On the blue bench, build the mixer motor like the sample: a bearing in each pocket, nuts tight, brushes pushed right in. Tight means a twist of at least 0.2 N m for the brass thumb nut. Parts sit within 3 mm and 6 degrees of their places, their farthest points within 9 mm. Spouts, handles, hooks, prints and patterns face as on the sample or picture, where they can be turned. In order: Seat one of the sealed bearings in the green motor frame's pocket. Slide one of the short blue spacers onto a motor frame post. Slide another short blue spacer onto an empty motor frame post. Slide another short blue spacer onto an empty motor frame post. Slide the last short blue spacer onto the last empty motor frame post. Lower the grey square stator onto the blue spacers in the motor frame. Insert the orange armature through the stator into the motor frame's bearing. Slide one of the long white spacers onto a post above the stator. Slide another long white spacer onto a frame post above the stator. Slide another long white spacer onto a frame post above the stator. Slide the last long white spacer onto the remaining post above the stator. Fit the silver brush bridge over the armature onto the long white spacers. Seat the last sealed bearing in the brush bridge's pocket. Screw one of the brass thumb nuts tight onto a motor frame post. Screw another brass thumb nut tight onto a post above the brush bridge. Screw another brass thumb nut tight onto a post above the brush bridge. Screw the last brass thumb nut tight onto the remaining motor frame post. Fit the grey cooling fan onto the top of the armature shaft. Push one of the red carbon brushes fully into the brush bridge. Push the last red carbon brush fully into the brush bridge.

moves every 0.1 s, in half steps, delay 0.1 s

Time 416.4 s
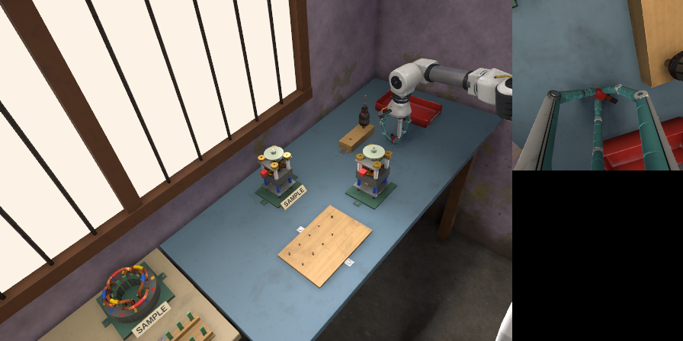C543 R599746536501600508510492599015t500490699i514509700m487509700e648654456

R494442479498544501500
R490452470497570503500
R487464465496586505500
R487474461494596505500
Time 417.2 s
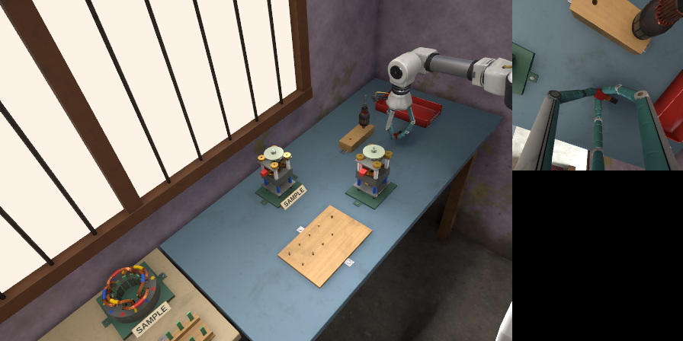C543 R595733527501600503579498561015t500490699i514509700m487509700e652648456

R485476458494600505500e511486497
R485476458494600505500e516486494
R487476459494600505500
R487476461494602505500
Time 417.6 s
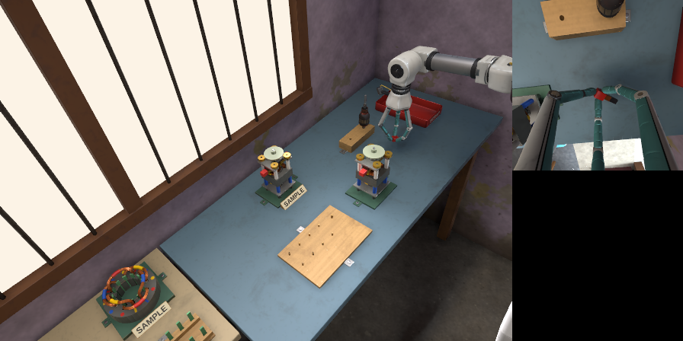C543 R592730520498600500600501505015t500490699i514509700m487509700e655645455

R487478461493602502500
R485476460494602500500
R485476460492602500500
R485476460490602497500
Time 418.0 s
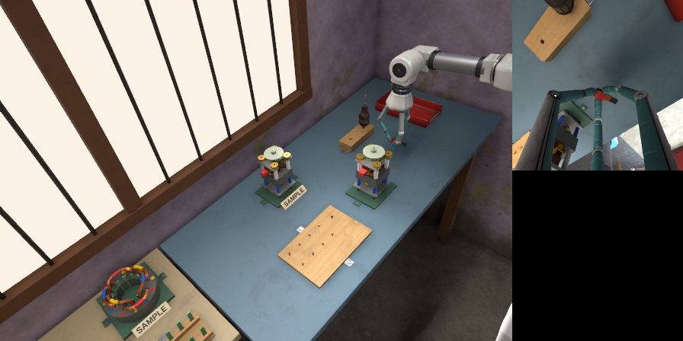C543 R589726514496600498585503447015t500490699i514509700m487509700e658644454

R485476460488600497500
R485476460488600497500
R485476460488600497500e502490499
R487476459488602497500
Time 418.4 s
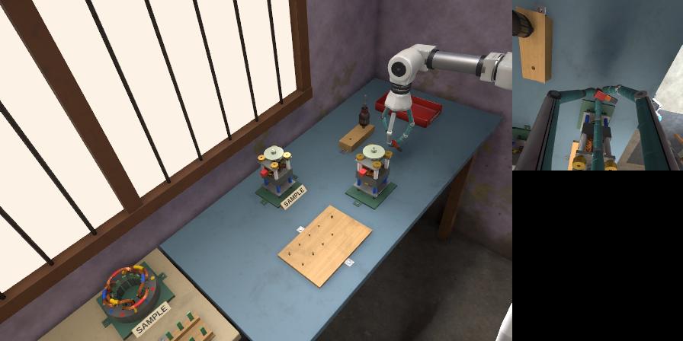C543 R587722507496600495539497408015t500490699i514509700m487509700e659643454

R487476461488602497500
R485478460488600497500
R485478460490598497500
R488480463491590495500
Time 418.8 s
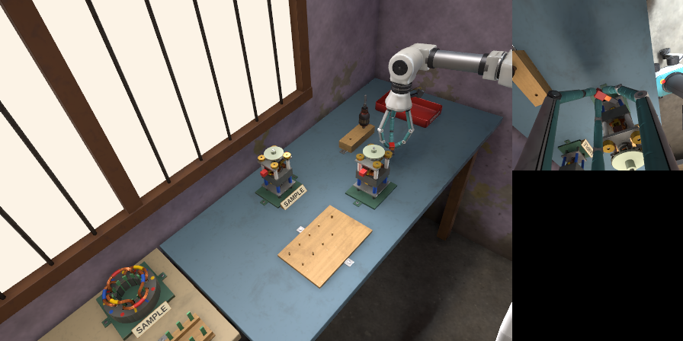C543 R584719500493599492479490403015t500490699i514509700m487509700e661641453

R491480468491578495500
R493486475492558498500
R494490484496540499500
R497494489498522499500
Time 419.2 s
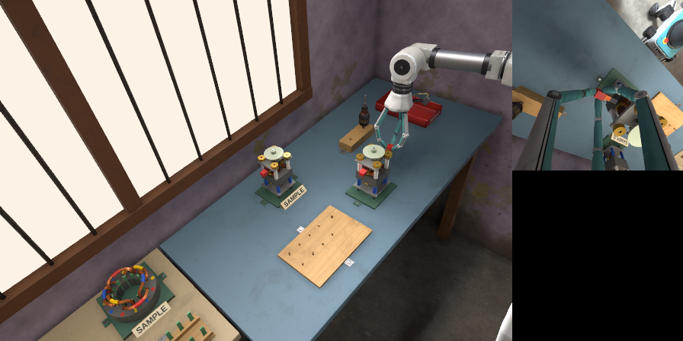C543 R582716495491599490436487425015t500490699i514509700m487509700e663641453

hold
hold
hold
hold
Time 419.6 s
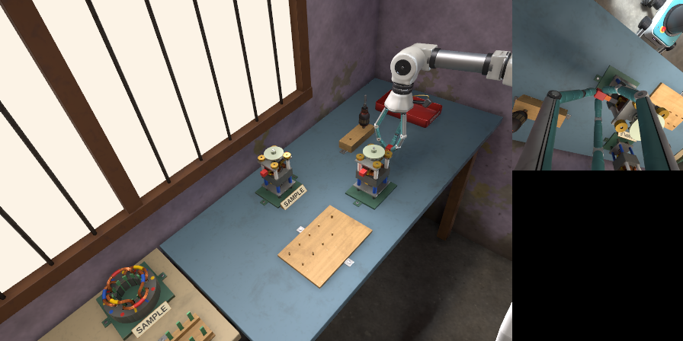C543 R581715494490599490429486431015t500490699i514509700m487509700e664641452

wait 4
R497496495499500502500e500496500
R493496494496500505500
R492496491
R490496491
R491498489
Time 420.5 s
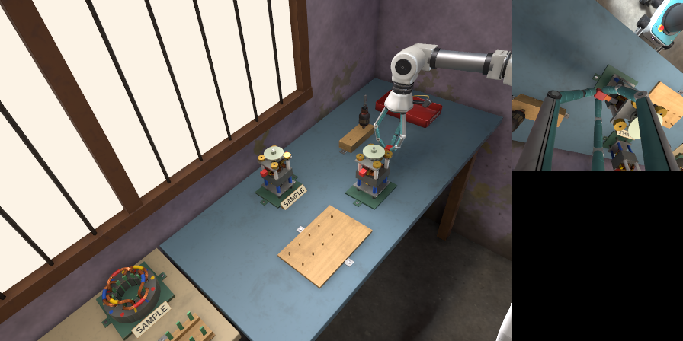C543 R581715493488599489429484431015t500490699i514509700m487509700e664640452

R491496489
hold
Rt500498500m503496498
R498496493m504495498
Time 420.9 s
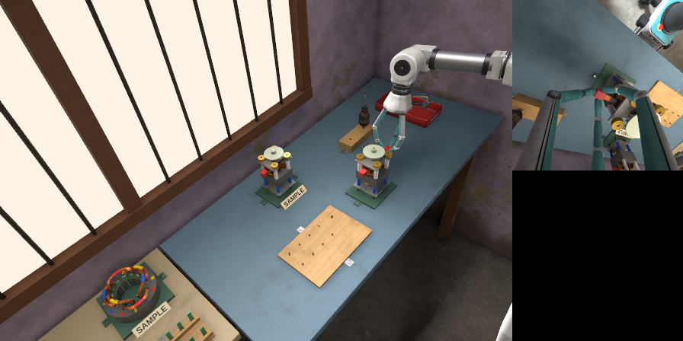C543 R579715492488599489429484431015t500490699i514509700m487509700e664640452

Rt500498500m505494498
Rt500501500m507495498
Rt500504499i493499498m509497497
R494496492506500493500t500506499i494499498m511498497
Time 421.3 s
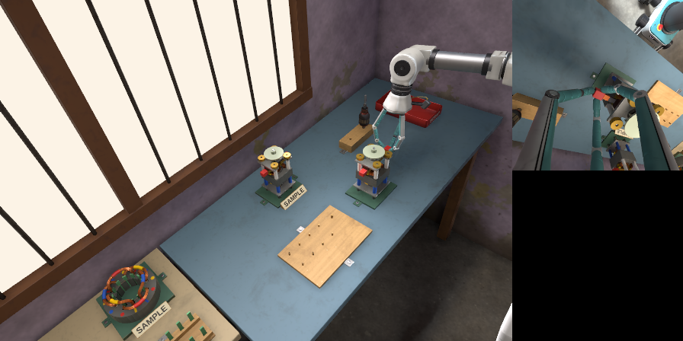C543 R579715492488599489429484431016t500487700i513507700m486506700e664640452

R489496486512500489500t500508498m512499496
R487494481509500492500t500509498m514499495
R487494481500500500500t500511497m515499495
R490496485491500510500t500512496m515500495
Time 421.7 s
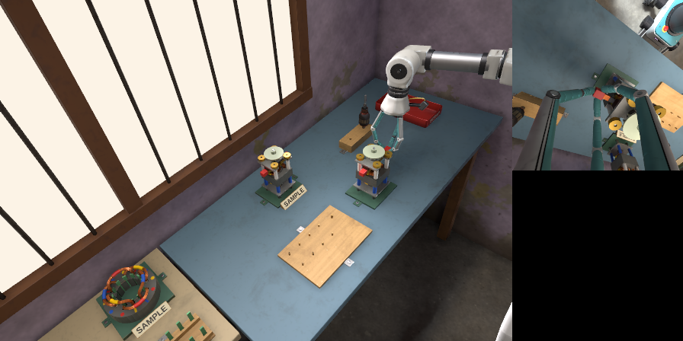C543 R578715491493600493428490431015t500487700i514506700m488506699e662639453

R489496486485500514500
R491496487488500513500
hold
hold
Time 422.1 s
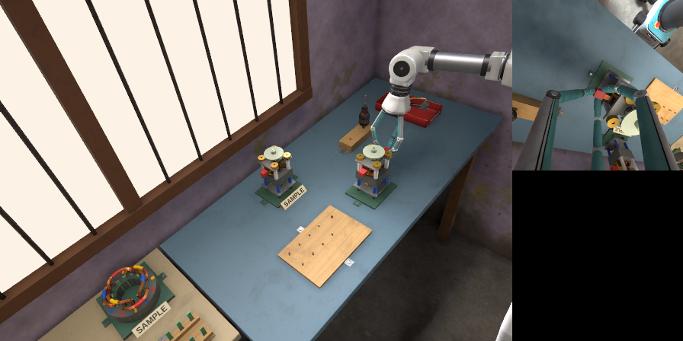C543 R577715490486598487429481432015t500488700i515507700m488507699e663640453

hold
hold
R493498488488498513500
R491500487476498524500
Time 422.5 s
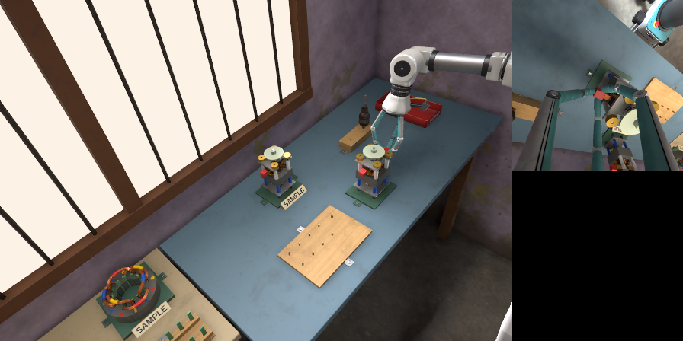C543 R577715490485598487429480432015t500488700i515507700m488507699e664641452

R490502485471500529500
R488502484473500528500
R483500480482500520500t500501500i493499498m501499500
R480498475t500502500i494499498
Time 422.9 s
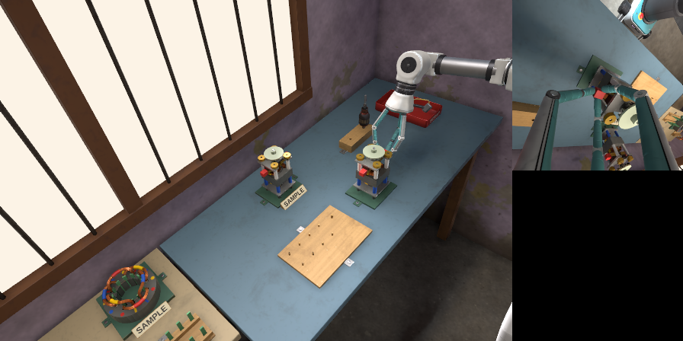C543 R575716488471592472433460437015t500488699i514507700m488507699e666645452

Rt500504500i495499499m503499501
Rt500511498m506501500
Rt500519496i496499499m508503499
Rt500522495i497499499m510504498
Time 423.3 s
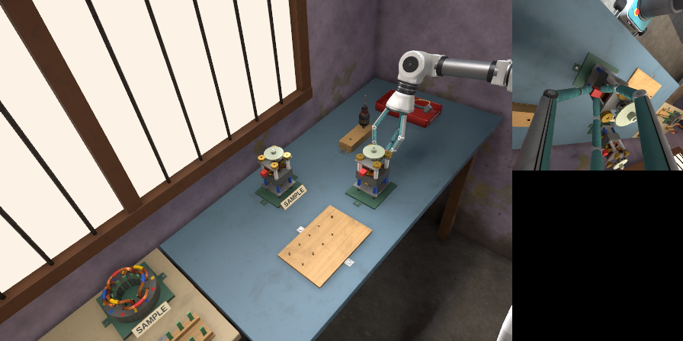C543 R574715487469590471434457438019t500482701i514505700m487505701e667646452

hold
hold
Rt500506497m502496497
Rt500507496m503494496
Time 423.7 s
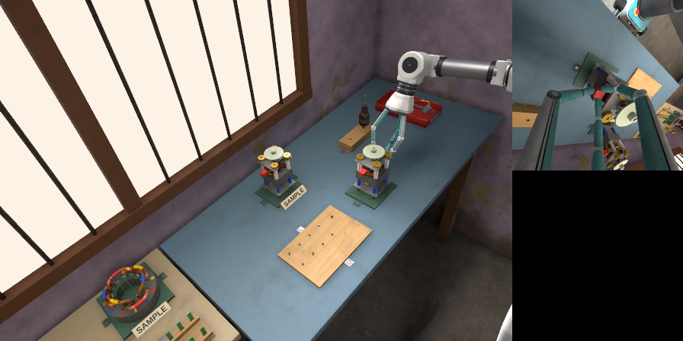C543 R574715487469590471434457438017t500487701i515506700m488509701e666646452

Rt500510494i497498499m504492495
Rt500514494m507493495
Rt500519494m508495496
Rt500519496i497499499m510498498
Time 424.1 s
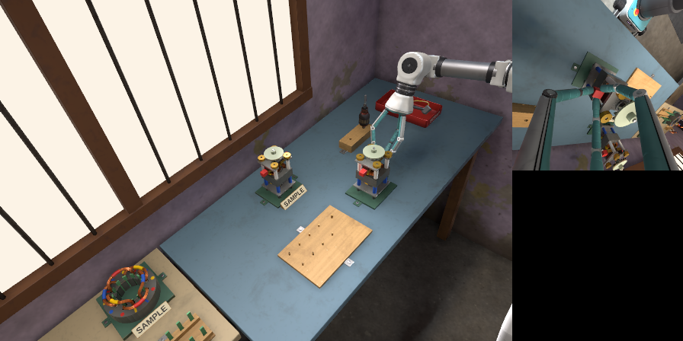C543 R574716487469590470435457438016t500485699i514504700m487504697e666646452

hold
hold
hold
R496496493t500502500i498499499m501501501
R502492501t500501500i499500500
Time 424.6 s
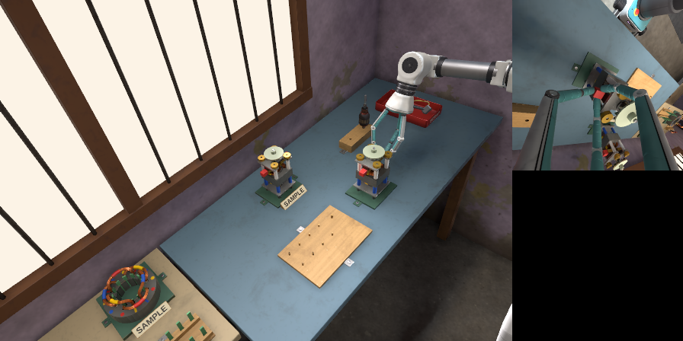C543 R574716487468590470435457438016t500487700i515504700m487505699e667646452

R507482504t500500499i501500500m500500499
R510468507t500500499i501501500m500500499
R512442508t500498500i502501500m499500499
R512420508503500497500t500494500i503503500m496503500
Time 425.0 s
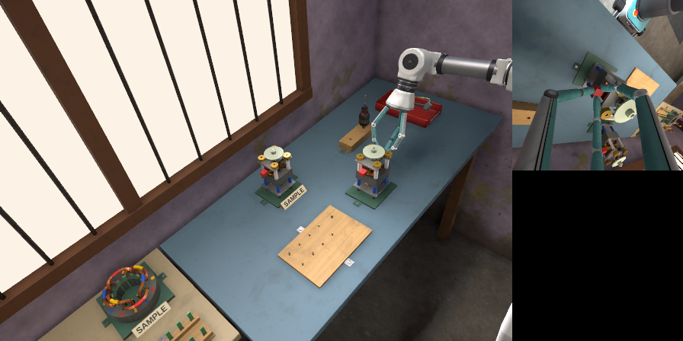C543 R575712488468590470435456438017t500486699i516505700m487506699e666645452

R514396508518500482500t500490500i507506500m491506501
R516382511532500468500t500490500i506507500m492506501e473430500
R516386511542498458500t500494500
R516402511540500457500m498502500
